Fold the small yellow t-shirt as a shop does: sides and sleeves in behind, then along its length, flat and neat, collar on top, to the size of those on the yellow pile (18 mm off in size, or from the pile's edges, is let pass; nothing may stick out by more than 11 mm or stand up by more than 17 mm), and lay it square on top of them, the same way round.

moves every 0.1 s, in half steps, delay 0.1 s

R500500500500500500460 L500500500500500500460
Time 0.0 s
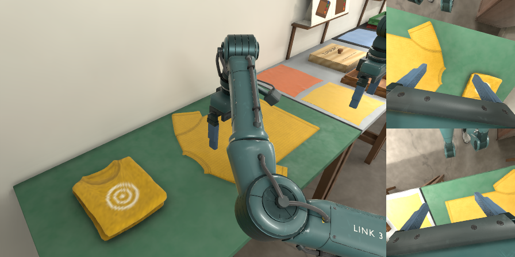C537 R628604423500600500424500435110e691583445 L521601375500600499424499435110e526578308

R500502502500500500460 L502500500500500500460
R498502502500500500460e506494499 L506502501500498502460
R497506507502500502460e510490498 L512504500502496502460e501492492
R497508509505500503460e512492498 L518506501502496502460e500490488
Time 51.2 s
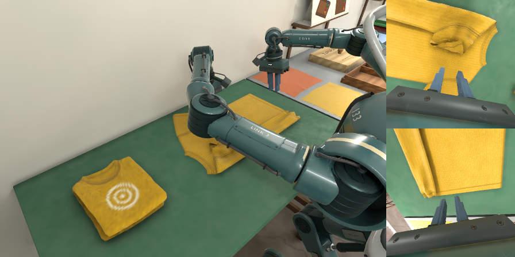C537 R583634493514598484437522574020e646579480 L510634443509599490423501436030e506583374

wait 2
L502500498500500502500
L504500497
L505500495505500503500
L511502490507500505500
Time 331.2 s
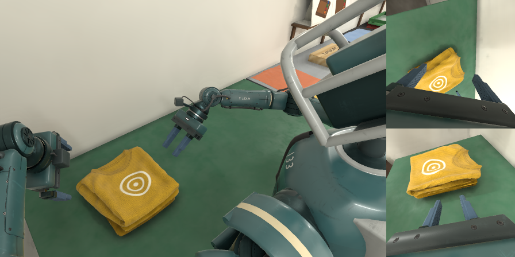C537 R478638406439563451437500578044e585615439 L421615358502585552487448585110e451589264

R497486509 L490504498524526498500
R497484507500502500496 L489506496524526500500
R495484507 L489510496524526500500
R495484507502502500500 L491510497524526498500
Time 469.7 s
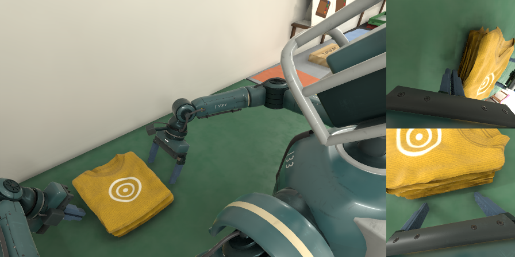C537 R470653396465589470436500576110e562602430 L422651353539585537562447558004e450616277

hold
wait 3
R498500500
R498500498
R495500497
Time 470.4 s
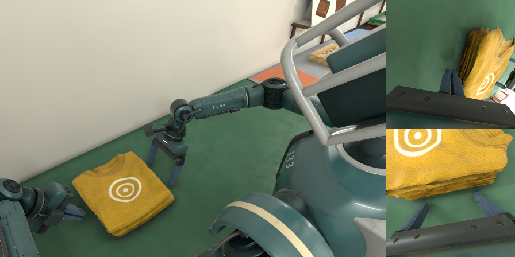C537 R470653396465589471436500576110e561602429 L422651353539585537562447558004e450616277

R495500495
R493500495
R493500493
R493500493
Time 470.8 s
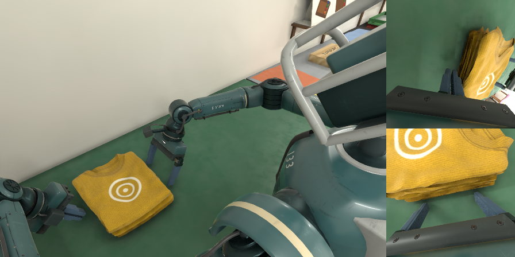C537 R469653395465589471436500576110e560602428 L422651353539585537562447558004e450616277

R491500493
R491500493
R491502491
R500500500
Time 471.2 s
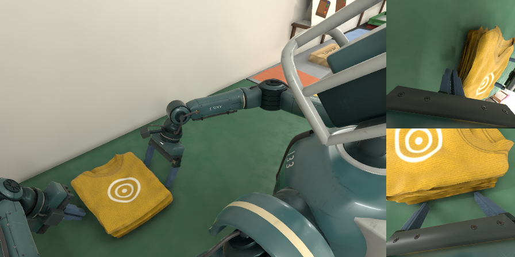C537 R467653393465589471436500577110e558602427 L422651353539585537562447558004e450616277

R505502503
hold
hold
hold
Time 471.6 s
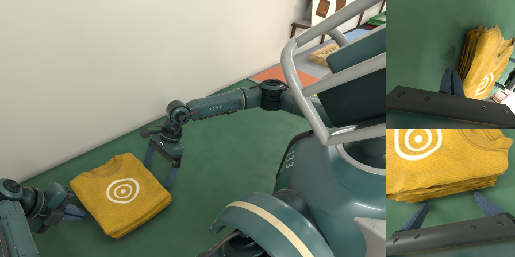C537 R467653394465589471436500576110e559602427 L422651353539585537562447558004e450616277

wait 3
R500500498
R498500498
hold
R498502498
R497502496
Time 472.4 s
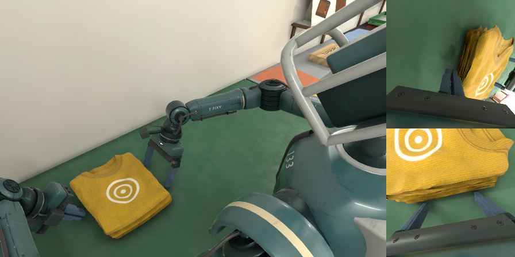C537 R467653393465589471436500576110e559602427 L422651353539585537562447558004e450616277

R495500495
R495500495
R493500495
R493500495
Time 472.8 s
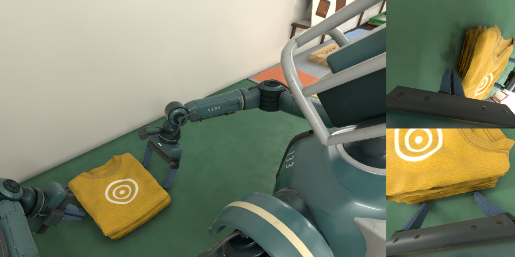C537 R466653392465589471436500576110e558602426 L422651353539585537562447558004e450616277

R495500495
R495500495
R495500497
R495500495
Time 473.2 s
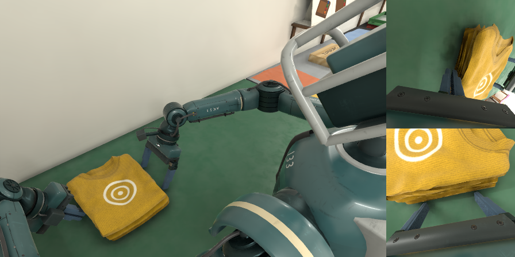C537 R465653391465589471436500576110e557602425 L422651353539585537562447558004e450616277

R495500495
hold
R498500498
R498500498
hold
